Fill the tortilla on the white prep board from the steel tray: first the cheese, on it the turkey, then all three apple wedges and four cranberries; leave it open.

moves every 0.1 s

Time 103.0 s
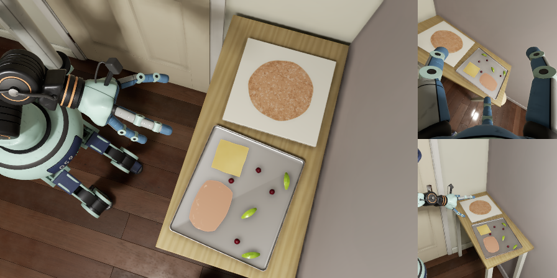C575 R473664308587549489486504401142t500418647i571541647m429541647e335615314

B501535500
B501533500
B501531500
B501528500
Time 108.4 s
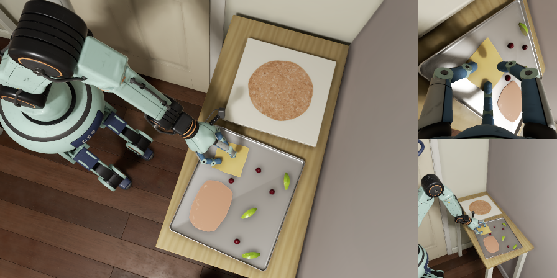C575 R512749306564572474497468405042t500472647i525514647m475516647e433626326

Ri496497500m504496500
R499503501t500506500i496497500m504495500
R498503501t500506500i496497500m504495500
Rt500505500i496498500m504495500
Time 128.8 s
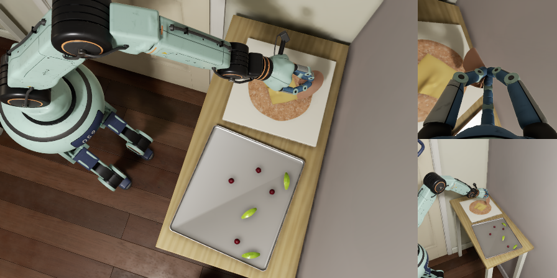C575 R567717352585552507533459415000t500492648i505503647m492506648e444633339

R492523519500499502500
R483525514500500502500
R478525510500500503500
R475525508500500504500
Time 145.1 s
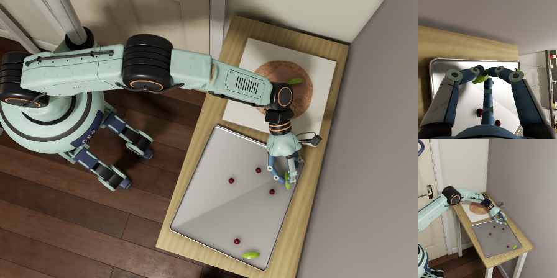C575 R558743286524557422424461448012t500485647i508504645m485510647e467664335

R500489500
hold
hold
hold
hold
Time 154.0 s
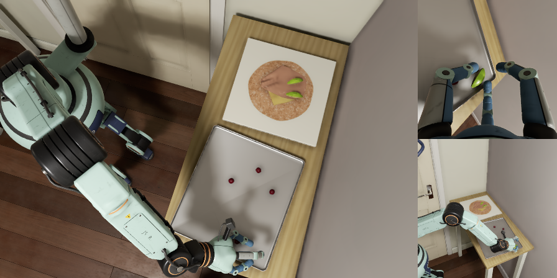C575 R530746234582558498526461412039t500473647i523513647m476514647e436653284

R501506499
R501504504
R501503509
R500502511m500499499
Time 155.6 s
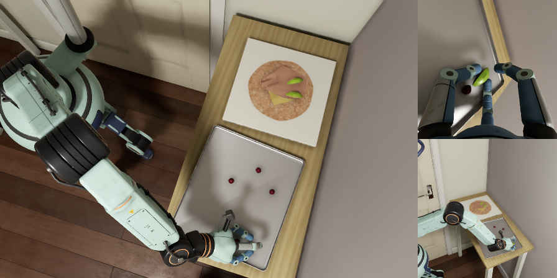C575 R530750240582557498526460412027t500480647i519511647m482511646e438652286

R498502500t500505500i496497500
Rt500505500i496498500m503497500
Rt500499500i496498500m499499500
Rt500499500i495498500
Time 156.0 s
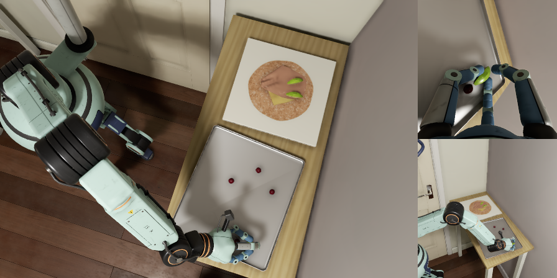C575 R530750240582557498526460412018t500484647i515508647m485510647e437653286

Ri495497500
Ri495497500
R500500500t500503499i497498498m503497499
R500498500t500504498i498499497m504496498
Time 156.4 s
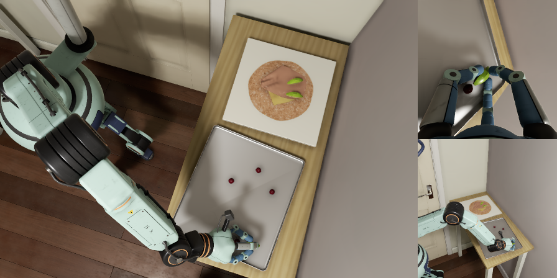C575 R530750240582557498526460412014t500483646i509505647m485510646e437652286

R500494500i498499497m505496498
R500487500t500503499i499500499
R500482500
R500481500i500500501m503496499
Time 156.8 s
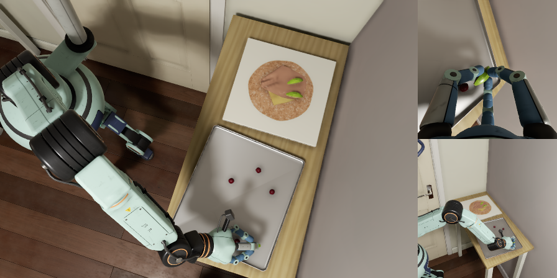C575 R530745240582557498526460412012t500484646i508505644m486510646e436649287

R500483500
R500490500
R500496499
hold
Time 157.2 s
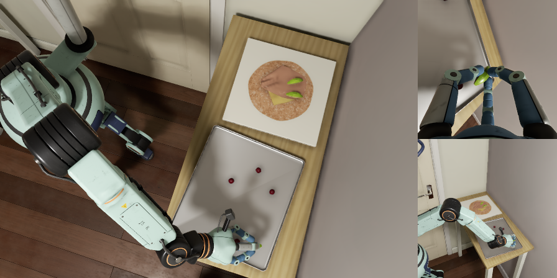C575 R530740240582558498526460412012t500484646i508505645m486510647e435647289

hold
R501499505
R503498512
R506496523
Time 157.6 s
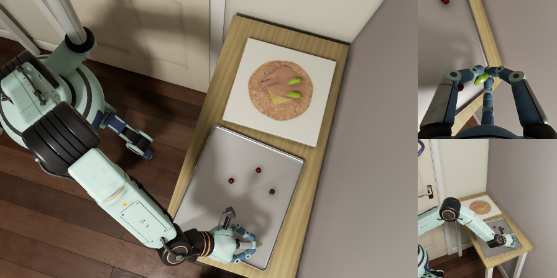C575 R530740242582557498526460412012t500484646i508505645m486510647e435646290

R508494532500499500500
R510492541
R512492548500499501500
R513494551500498501500
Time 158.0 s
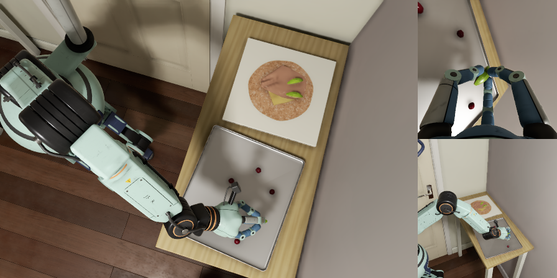C575 R534737259582558499526460412012t500484646i508505645m486510647e436639299

R513495551500498501500
R513496551501498502500
R513496551
R513497552500498501500
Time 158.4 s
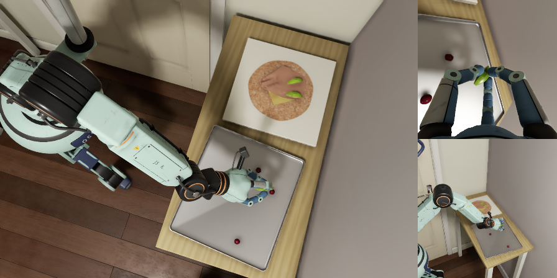C575 R539735281581559501529462412012t500484646i508505645m486510647e437635309

R513498552500497501500
R513499551500497501500
R513499551500498501500
R513499551500498502500m502495498
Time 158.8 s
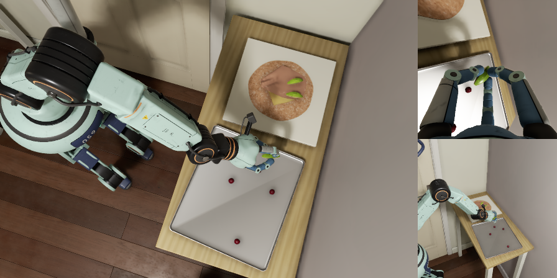C575 R544734304580561503533462414012t500484646i508505645m486510647e439632319

R513499551
R513500552500498501500
R513500551500498501500
R513500550500498501500
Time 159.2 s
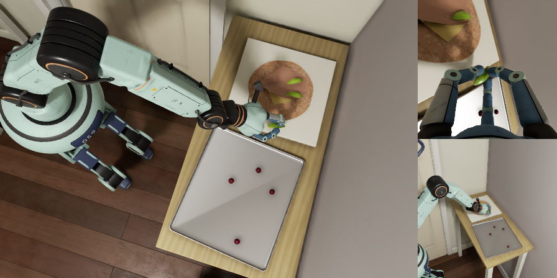C575 R550734327578562505536462415012t500484646i508505645m486509646e442632328

R513501552
R513502551500499501500
R513503550
R512506548500499500500
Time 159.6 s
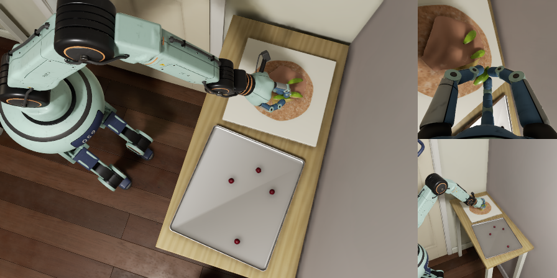C575 R555735349577563506538463415012t500484646i508505645m486509646e445634337

R511509545
R509513537
R507517528
R505518518
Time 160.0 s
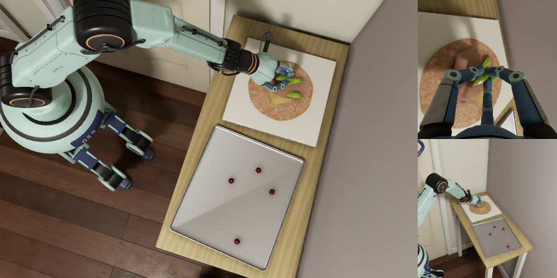C575 R558740366577563507538463415012t500484646i508505645m486509646e451640345

R503517510
R501513505
R500509502
hold
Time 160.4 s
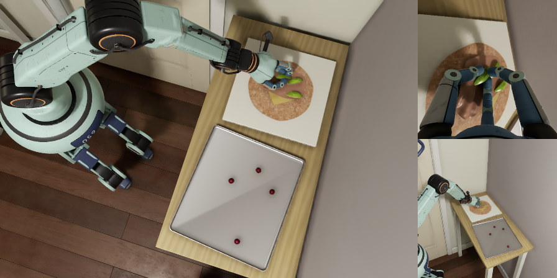C575 R559746369577563507538463415012t500484646i508505645m486509646e454643347

Rt500504499m504497498
hold
hold
hold
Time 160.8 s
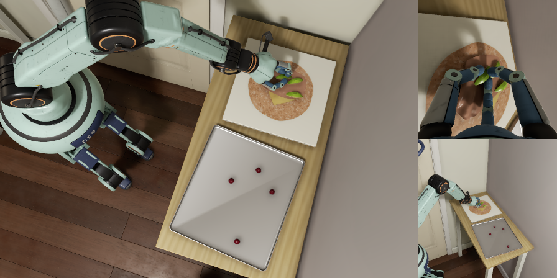C575 R559747369577563507538463415012t500485647i508505645m486510646e454644347

R501499500
R502497500t500502499i502501500m502497499
R502493500t500496499i507504501m497499499
R501489499t500491500i512507502m493502500
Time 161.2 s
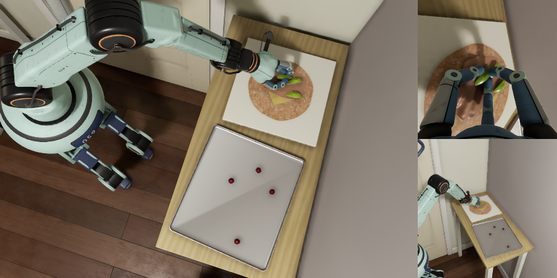C575 R560745369577563507538463415014t500484647i509506645m486510646e454643347

R500483496t500491500i512507502m492502500
R497478489500501500500m494503501
R492480476500503500500
R487485463500505500500i502501500m499501500
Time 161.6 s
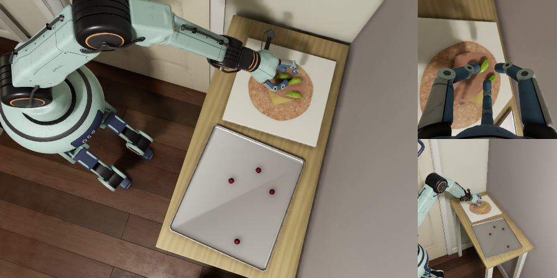C575 R558737363577563506536463415033t500475647i521512647m479512647e449638344

R484490453500507499500
R483495449500509499500
R483499448500510499500
R483501449500511499500
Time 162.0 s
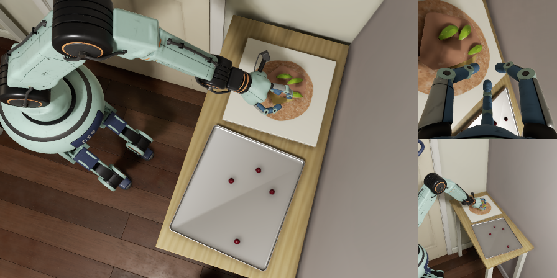C575 R552734342578562496525463411034t500475647i522513647m478513646e443632337

R483502449499511499500
R483503450499511498500
R483505449499510498500
R483508449500509499500
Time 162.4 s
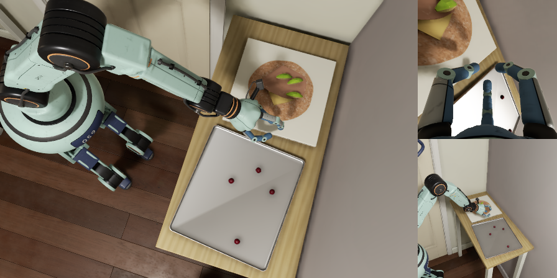C575 R545735319579560484510462408034t500475647i522513647m478513646e441631330

R483512452500508500500
R485515458499507500500
R489516466
R492515474500502500500
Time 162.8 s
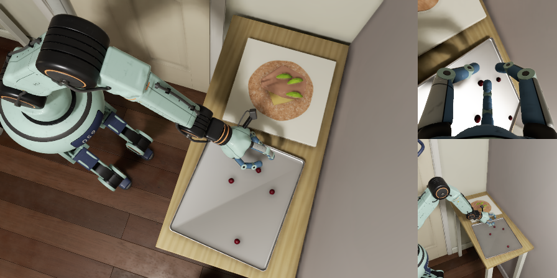C575 R539741300577559477502461408034t500475647i522513647m478513646e442633323

R494512483
R496508490
hold
hold
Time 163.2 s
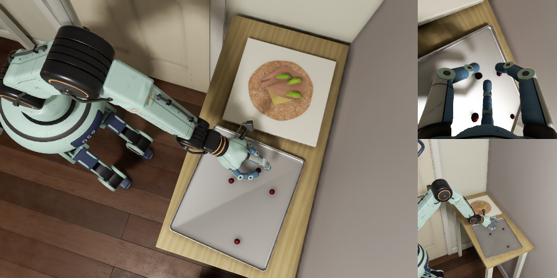C575 R537745295577560476501462408034t500475647i522513647m478513646e443635320

hold
R501508498t500505500i495497500m504498500
R502514495
R501513496t500505500i495497500m504498500
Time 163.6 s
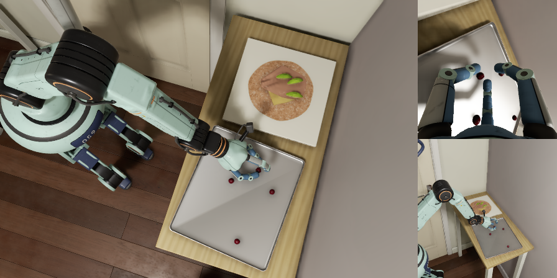C575 R538748294577560476501462408028t500478647i519511647m481511647e445637319

R500508499t500505500i495497500m504497500
R499504501t500505500i495497500m504497500
R499502501t500505500i495497499m504497500
R499501500t500505500i495497499m504497500
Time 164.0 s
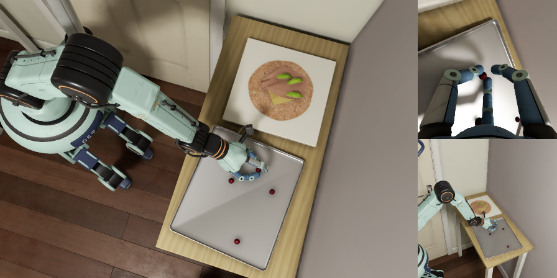C575 R537750294577559476501462408017t500484647i513508647m485509647e446639318

Rt500500499i498499499m501499499
R500497500t500501499i497498499m503497498
R500493500i498499499
R500487500t500504499i497498499m503496499
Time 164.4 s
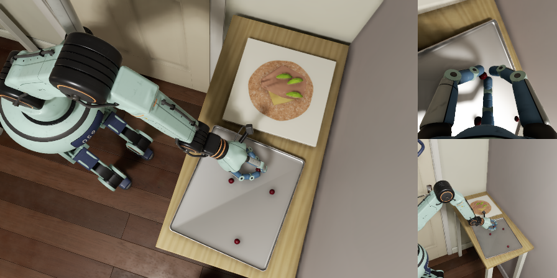C575 R537749294577560476501462408013t500484646i510506646m487509646e445638319

R500483500
R500482500
R500483500
R500489500m503496498
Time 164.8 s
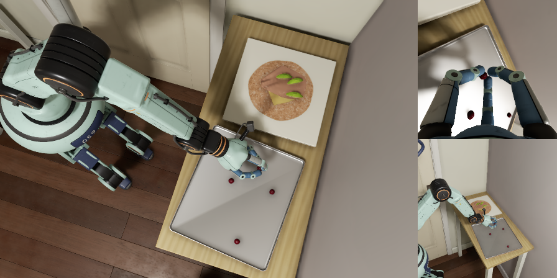C575 R537741294577560476501462408011t500486646i508505645m487509647e441633320

hold
hold
hold
R502498504
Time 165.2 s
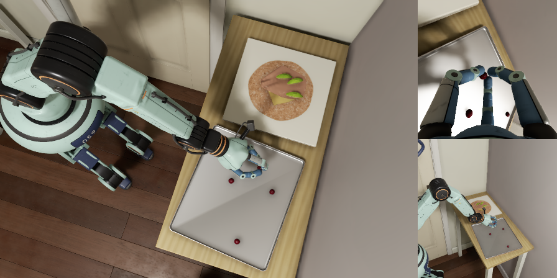C575 R537741294577560476501462408010t500485646i508505645m487509647e440633320

R504495510
R506492519500498500500
R509491527500496500500
R513491536500493501500
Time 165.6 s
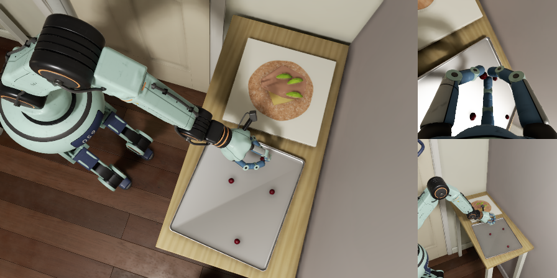C575 R540738302577560478504462408010t500485646i508505645m487509647e439631324

R515491543500491501500
R516493546500490501500
R517495547500489501500
R517497547501489502500
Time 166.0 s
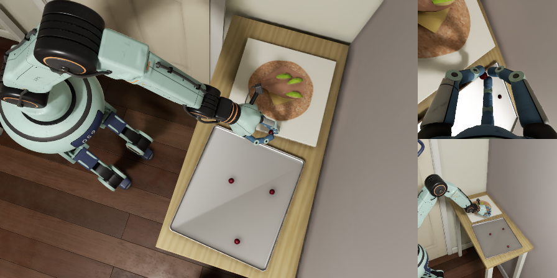C575 R546735322579561489517461409010t500485646i508505645m487509647e440631330

R517498547501488501500
R516500547500489501500
R516502547500490501500
R516504544500491501500
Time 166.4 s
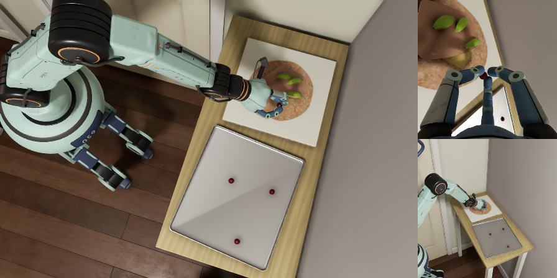C575 R553734343578563502532462413010t500485646i508505645m487509647e444633336

R514509539500493501500
R511515531
R507520523
R504520513
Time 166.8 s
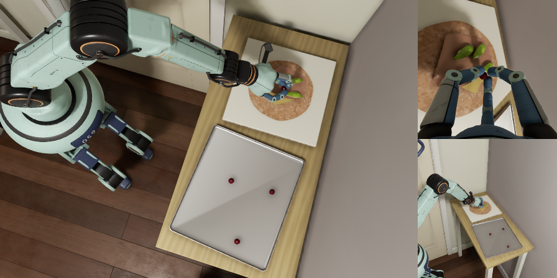C575 R557741357577564506538462416010t500485646i508505645m487509647e450638341

R502518506
R501513501m502495498
R500508500
R500503500
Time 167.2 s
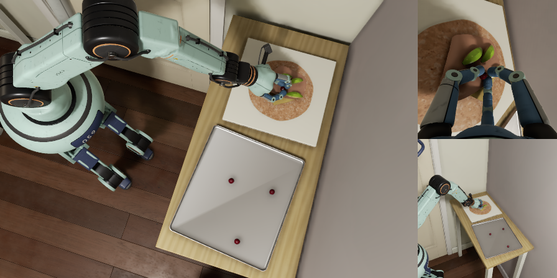C575 R558746358577563506538462416010t500485646i508505645m487509647e453642342

hold
hold
R501499500t500502499m502497499
R502497500t500501500m501499500
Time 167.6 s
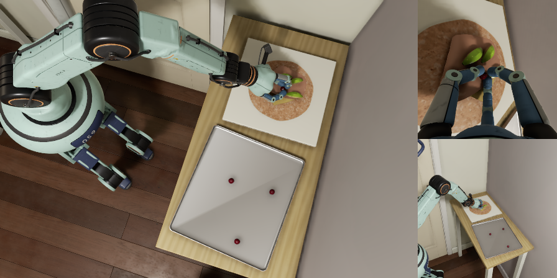C575 R558746358577563506538462416011t500485646i508505645m487509647e453642342

R502493500t500499500i501501500m499501500
R501489499t500497500i503502500m497501500
R500482495t500495499i505503500m495502499
R498477488500501500500t500490500i511506501m491504500
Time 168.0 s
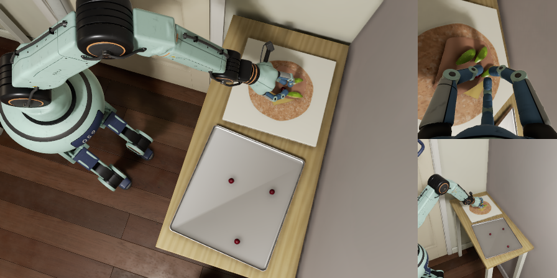C575 R558740357577563506538462415018t500481646i511507645m483510646e451640342

R495479473500503500500t500493500i511506501m494503500
R493485460500506499500i509505501
R492492451501509498500t500499500i505503501
R491497447500510498500
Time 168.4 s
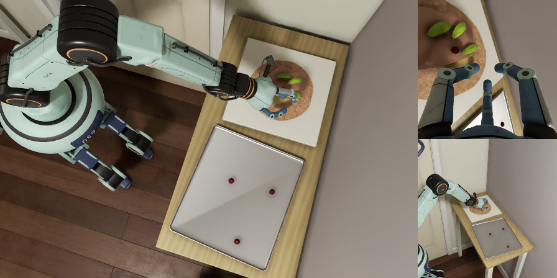C575 R556735339579562499528463412033t500475646i521512646m478513647e446635336

R491499446500511499500
R491500446500512499500
R490501445499513498500
R490503445499513498500
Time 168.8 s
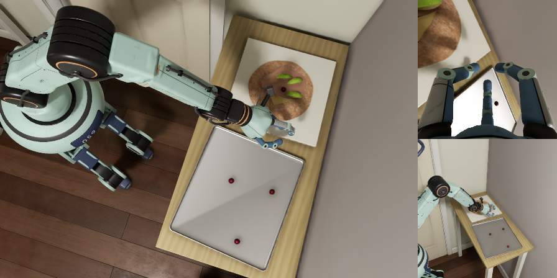C575 R552735315579560485512462408034t500475647i521512646m478513647e444634329

R491505446499512498500
R491507446499511498500
R491511450499509499500
R492515453499508499500
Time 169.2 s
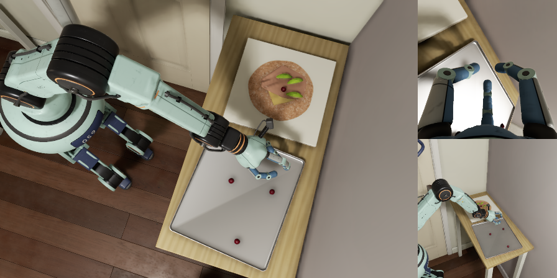C575 R549738291577558473497461408034t500475647i521512646m478513647e445636321

R494516462
R495516471500502500500
R496511482
R498508490500501500500
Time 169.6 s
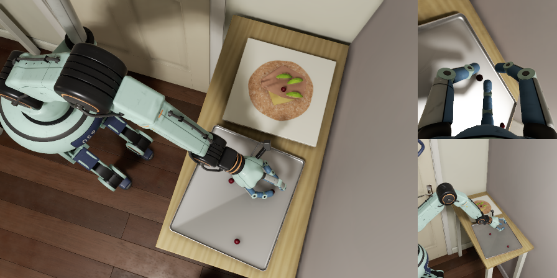C575 R547744280576558471494461408034t500475647i521512646m478513647e447641315

R499504496
hold
R500500500
hold
R500501499t500505500i496498500m504497500
R500507496
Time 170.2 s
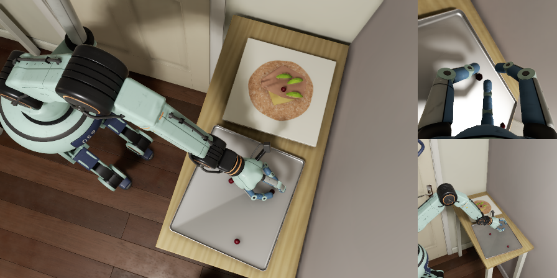C575 R547745279576558470494461408033t500476647i521512646m479512647e447642315

R501513492t500505500i496498500m504497500
R500512494t500505500i496498500m505497500
R499507498t500505500i496498500m505498500
R498505501t500505500i496497500m505498500
